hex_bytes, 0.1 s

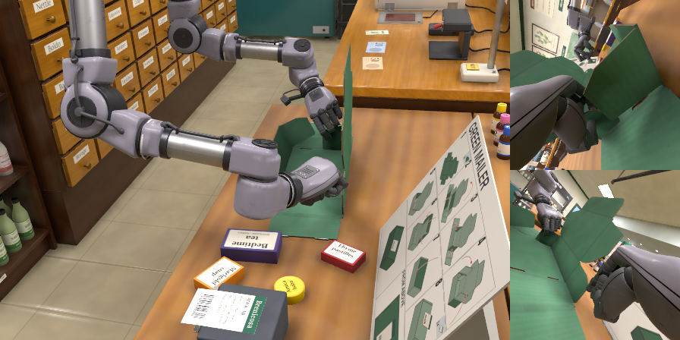R 114 589 925, 48 80 37, 57 -60 56, 0, tips 21 44 80, 20 45 124, 5 44 75, -11 40 66, -27 38 60. L 160 627 1238, 45 82 -35, 12 34 93, 0, tips 8 -34 107, 21 -46 107, 5 -48 63, -12 -43 55, -28 -40 51. Base. Camera 1504, -3 49 87, 100 6 0

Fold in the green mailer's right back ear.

75C82F88580E7F782BFFF800800800800800800800800800800800800800800800800800800800800800FFF800800800800800800800800800800800800800800800800800800
